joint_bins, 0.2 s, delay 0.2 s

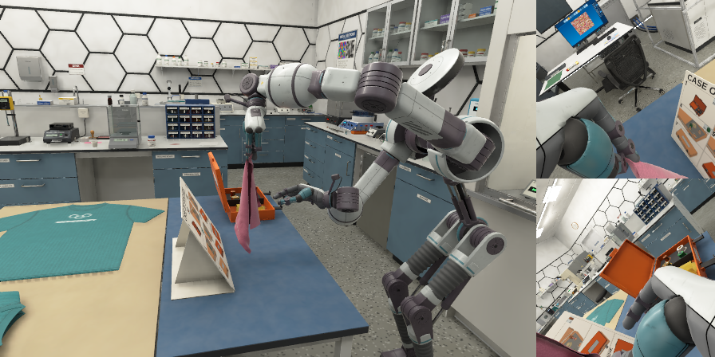R joints 62 2 -60 109 -53 -105 144, 722 97 1006, 97 16 -20, 17 -99 0, 20, tips 22 30 153, 22 86 155, 9 54 93. L joints 147 20 -115 72 94 -113 135, 836 169 1189, 1 0 -100, 8 -100 0, 0, tips 13 -58 150, 32 -56 153, 9 -56 79. Torso joints 422. Base. Camera 903 1322 1445, -10 -95 -28, -99 10 3

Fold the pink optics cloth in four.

128 128 128 128 128 128 128 43 128 128 128 128 128 128 128 128 128 128 128 128 128 128 128 128 0 128 128 128 128 128 128 128 128 128 128 128 128 128
